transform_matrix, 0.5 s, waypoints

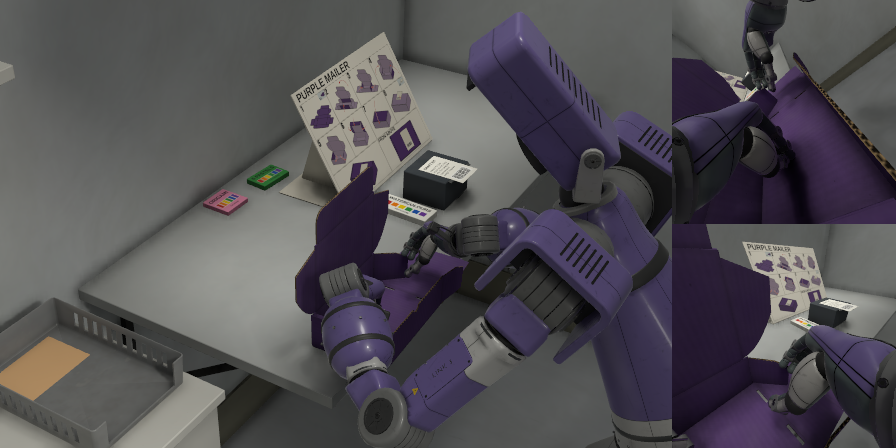R 472 -138 70, 52 22 -83, 51 -85 9, 43, tips 15 18 124, 21 76 125, 4 76 125, -13 76 122. L 480 16 17, 16 -13 -98, -12 98 -15, 0, tips 11 -45 121, 23 -47 124, 3 -54 126, -13 -51 122. Base. Camera -322 1396 1273, 45 -71 -54, -85 -53 0
right matrix: 0.685 0.515 0.515 0.472 0.474 -0.852 0.221 -0.138 0.553 0.093 -0.828 0.070; gripper: 0.043; thumb: 0.015 0.018 0.124; index: 0.021 0.076 0.125; middle: 0.004 0.076 0.125; ring: -0.013 0.076 0.122
left matrix: -0.980 -0.120 0.156 0.480 -0.141 0.981 -0.132 0.016 -0.137 -0.152 -0.979 0.017; gripper: 0.000; thumb: 0.011 -0.045 0.121; index: 0.023 -0.047 0.124; middle: 0.003 -0.054 0.126; ring: -0.013 -0.051 0.122
base: 0.000 0.000 0.000

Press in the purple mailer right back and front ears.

right matrix: 0.615 0.752 0.238 0.517 0.665 -0.656 0.357 -0.183 0.424 -0.061 -0.904 0.090; gripper: 0.047; thumb: 0.015 0.017 0.124; index: 0.021 0.078 0.125; middle: 0.004 0.078 0.125; ring: -0.013 0.078 0.122
left matrix: -0.982 -0.115 0.150 0.477 -0.133 0.985 -0.112 0.019 -0.135 -0.130 -0.982 0.003; thumb: 0.013 -0.046 0.122; index: 0.024 -0.051 0.125; middle: 0.004 -0.052 0.126
